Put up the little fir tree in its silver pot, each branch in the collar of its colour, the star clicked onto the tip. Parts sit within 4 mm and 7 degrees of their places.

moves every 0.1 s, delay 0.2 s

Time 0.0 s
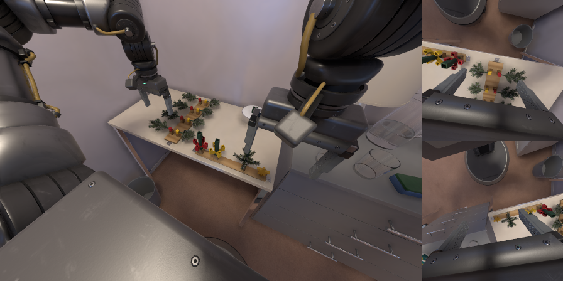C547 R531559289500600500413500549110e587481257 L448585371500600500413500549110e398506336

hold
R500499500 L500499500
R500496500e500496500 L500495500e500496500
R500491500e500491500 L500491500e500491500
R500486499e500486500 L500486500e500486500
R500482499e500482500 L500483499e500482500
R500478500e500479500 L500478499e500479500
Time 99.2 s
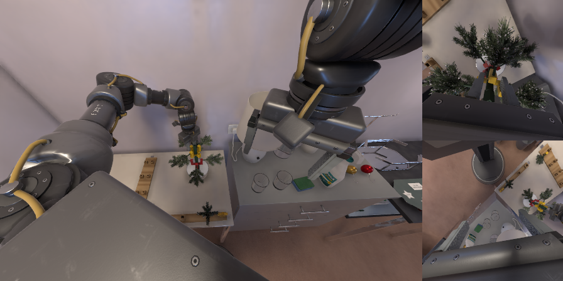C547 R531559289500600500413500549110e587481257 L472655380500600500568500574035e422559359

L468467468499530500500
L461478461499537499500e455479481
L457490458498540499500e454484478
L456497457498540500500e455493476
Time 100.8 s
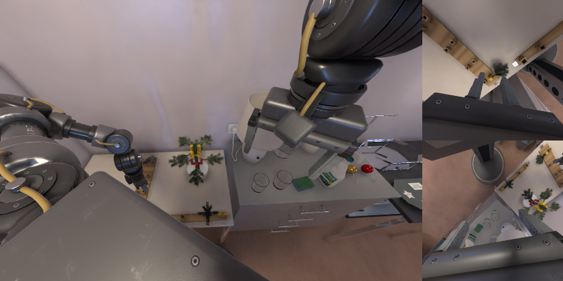C547 R531559289500600500413500549110e587480257 L415670326495600497554500416035e372560328

L472549474500527500500e501521496
L475549477500524500500e504526498
L481546482500519500500
L488543487500513500500
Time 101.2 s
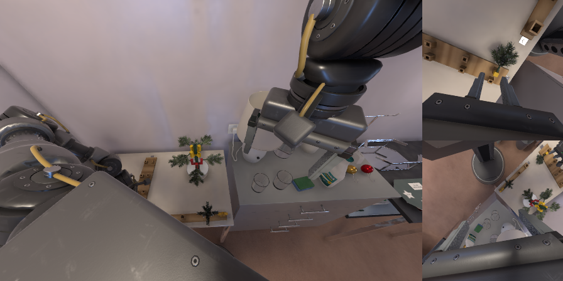C547 R531559289500600500413500549110e587480257 L405688316493600498523500403035e370568325

L495536493
L498528497501502500500
L500515500
L501505499500500500500
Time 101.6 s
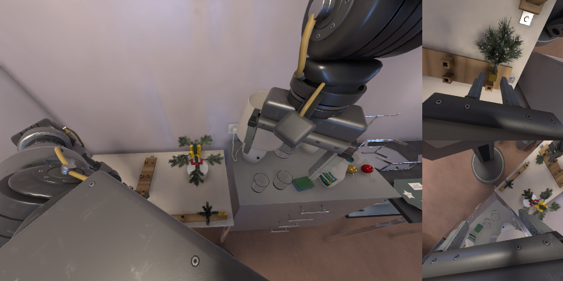C547 R531559289500600500413500549110e587480257 L399706311493600499504500400035e374580326

L501500500
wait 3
L501499500500500500485
L501499500500500500474
hold
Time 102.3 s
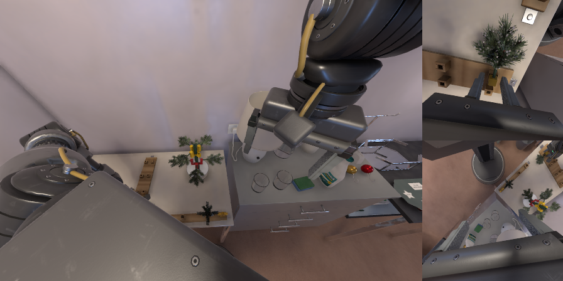C547 R531559289500600500413500549110e587480257 L399709311493600500503500400035e376583326

hold
hold
L501498500
L501489500
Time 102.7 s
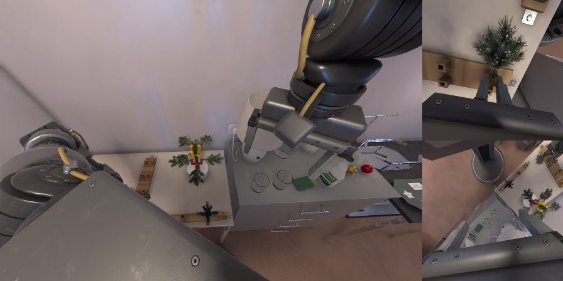C547 R531559289500600500413500549110e587480257 L399709311493600500503500400016e376583327

L501479500
L501468500
L503460501
L508451505500502500500
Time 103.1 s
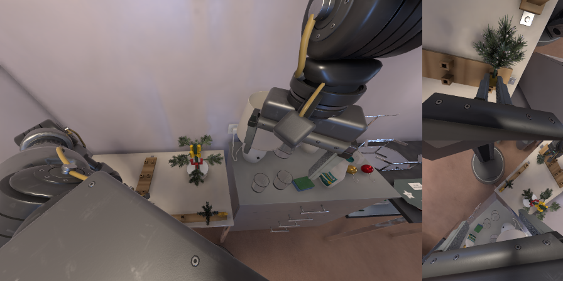C547 R531559289500600500413500549110e587480256 L399705311493600500503500400016e374580326

L513445509500504500500
L519443514500505499500
L525445518500507499500
L530448522500508500500
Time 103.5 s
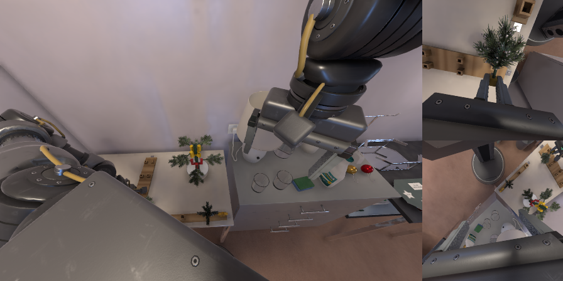C547 R531559289500600500413500549110e587480257 L402687313493600500501500400016e367567321

L533451525499509500500
L535453527499509500500
L536455527499510500500
L538456527500510500500
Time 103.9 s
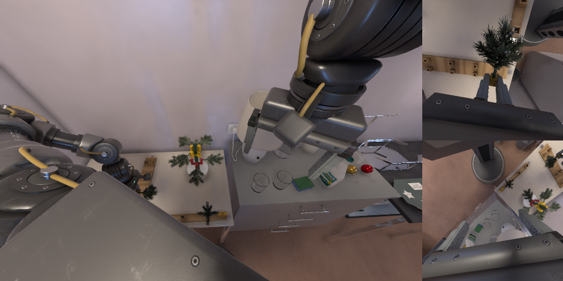C547 R531559289500600500413500549110e587480257 L413666320495600501491501400016e366561320

L539458528500511500500e529495536
L541462530500511500500e534487539
L544465532500512499500e539476540
Re500500501 L547470533499512499500e544467539
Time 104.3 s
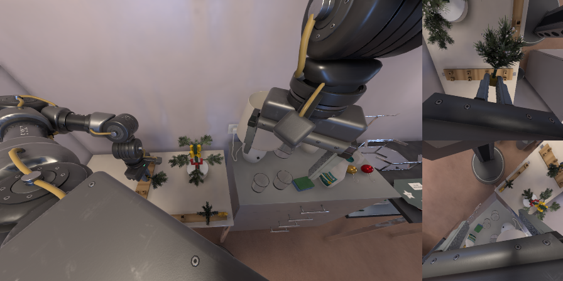C547 R531559289500600500413500549110e587480257 L428648331496600501477500403016e374560331

L548475534499513499500e548461535
L549483536499513499500e551463531
L550489537500513499500e550474527
L551498537500513498500e549488523
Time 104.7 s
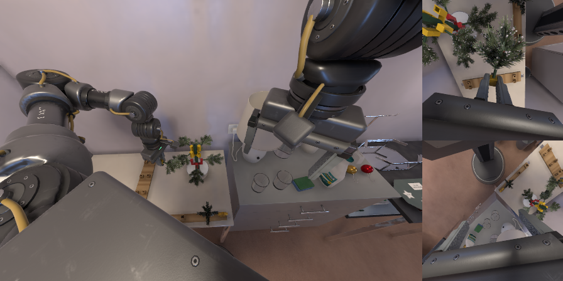C547 R531559289500600500413500549110e587481257 L443638341497600501463500407016e391549346

L550505536500514498500
L548513535500513498500
L545518532500512499500
L538526527500510499500
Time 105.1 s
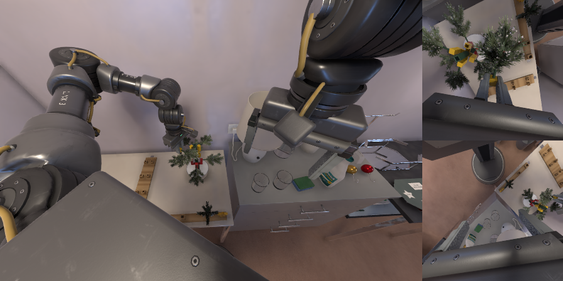C547 R531558289500600500413500549110e586480257 L465634358499600501445500416016e411541355

L530531521500508499500
L518531513500505499500
L507526505
L500515501
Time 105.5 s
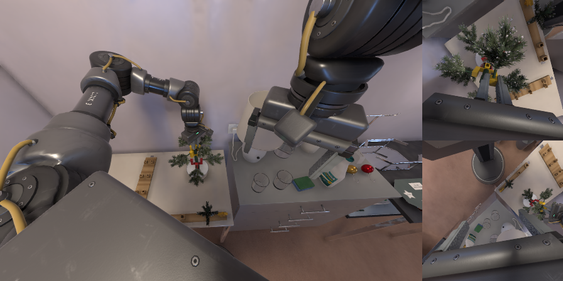C547 R531558289500600500413500549110e586480256 L481643368499600500434499425016e428547360

hold
hold
L500500499
hold
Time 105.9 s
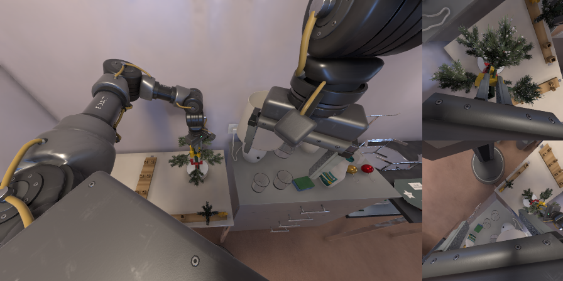C547 R531558289500600500413500549110e587480256 L483650370500600500432500426016e431551361

hold
hold
hold
L500505499
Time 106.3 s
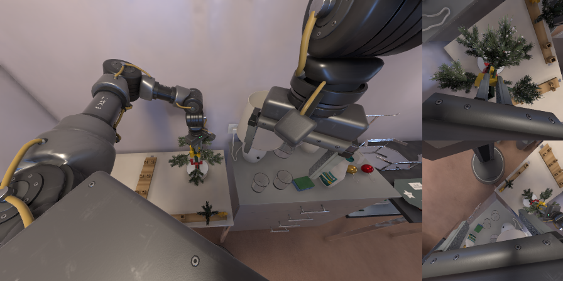C547 R531558289500600500413500549110e586480257 L483650370500600500432500426016e431551361

L501510499
L502514499
L501514500
L500513500
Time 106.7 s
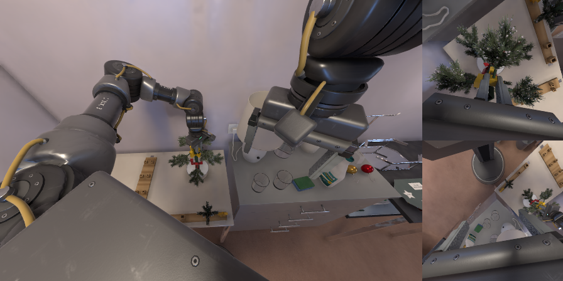C547 R531558289500600500413500549110e587480257 L483652370500600500432500426016e431553361

L500510500
hold
L500501499
hold
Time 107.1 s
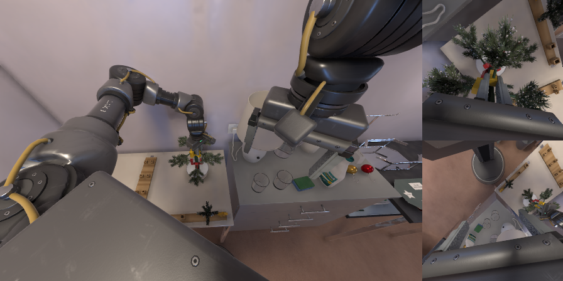C547 R531558289500600500413500549110e587480256 L483658370500600500432500426016e432556361

hold
L500501500
hold
hold
L500501500500501500520
